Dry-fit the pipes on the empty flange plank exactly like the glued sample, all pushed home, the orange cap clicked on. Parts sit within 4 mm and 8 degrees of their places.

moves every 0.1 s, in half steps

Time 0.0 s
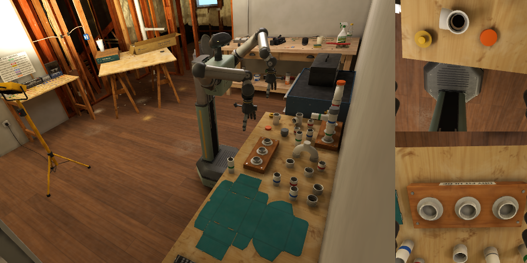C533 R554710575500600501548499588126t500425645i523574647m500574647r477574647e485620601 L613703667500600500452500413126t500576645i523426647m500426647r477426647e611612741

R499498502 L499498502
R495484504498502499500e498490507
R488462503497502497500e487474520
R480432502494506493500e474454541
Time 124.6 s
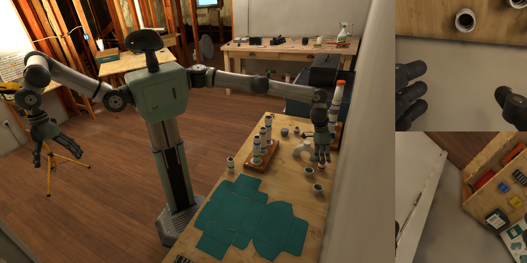C533 R349626419506599485596499527126t500425645i523574647m500574647r477574647e318556501 L632705477522597486553500585070t500544645i523457646m500457646r477457646e563628537

R497524503e505526496 L497522505e497526490
R499534502e505536496 L497532503e498536492
R501542502e502540493 L499540502e496540493
R499552502e496546493 L497550503e495546489
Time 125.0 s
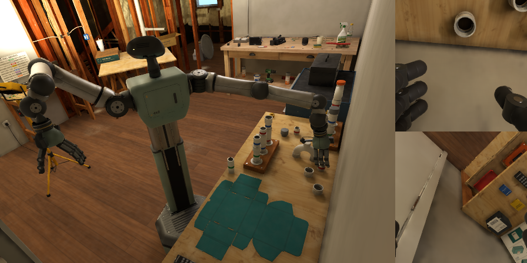C533 R349634419506599485596499527126t500425645i523574647m500574647r477574647e317563501 L633714477522597486553500585070t500544645i523457646m500457646r477457646e563635536

R497546503e498542494 L497546503e495544491
R497540503e503540495 L497540503e496540493
R499538502e505538495 L497536503e498538494
R499540502e503540495 L497538503e498540492
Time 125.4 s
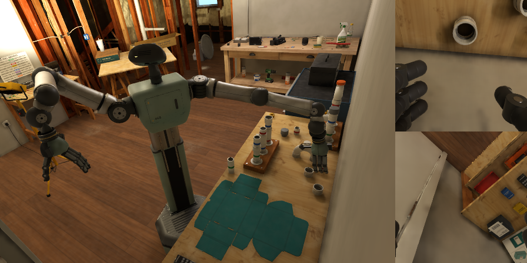C533 R349644419506599485596499527126t500425645i523574647m500574647r477574647e317573501 L632724477522597486553500585070t500544645i523457646m500457646r477457646e563644536

R499538502e503538495 L497536503e498540492
R499534502e503538495 L497534503e498538492
R499538502e503538495 L497538503e498538492
R499538502e503538495 L497536503e498538492
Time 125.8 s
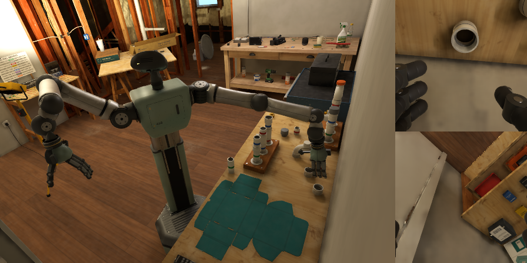C533 R349653419506599485596499527126t500425645i523574647m500574647r477574647e317581501 L632732477522597486553500585070t500544645i523457646m500457646r477457646e563653536

R499536502e505536496 L497534503e498538492
R499538502e505538496 L497536503e498540492
R499540502e503540495 L499538502e498540492
R497540503e503540495 L497538503e496540493
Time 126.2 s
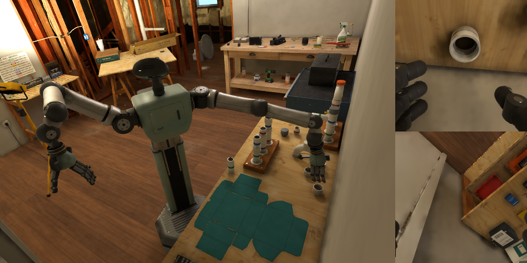C533 R349660419506599485596499527126t500425645i523574647m500574647r477574647e317590501 L633740477522597486553500585070t500544645i523457646m500457646r477457646e563662536

R497540503e503540495 L497540503e496542493
R499536502e503538495 L497536503e498540492
R499536502e503538495 L497534503e498536492
R499538502e503538495 L497536503e498538492
